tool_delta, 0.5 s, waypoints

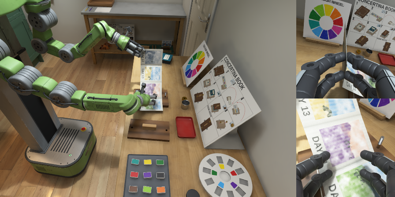R 18 690 765, 34 50 79, 92 0 -40, 50, tips 18 -33 147, 18 33 146, -18 33 146, -18 -32 146. L -22 509 937, 88 46 -13, -2 -24 -97, 0, tips 18 6 146, 18 -6 146, -18 -8 146, -18 4 146. Base. Camera 1539, 2 68 73, 100 -3 0

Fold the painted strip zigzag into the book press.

R500501499500500500501t500500500i500501500m500501500r500498501 L486598508530500557501t500488494i500514493m500519490r500486492 B500500500
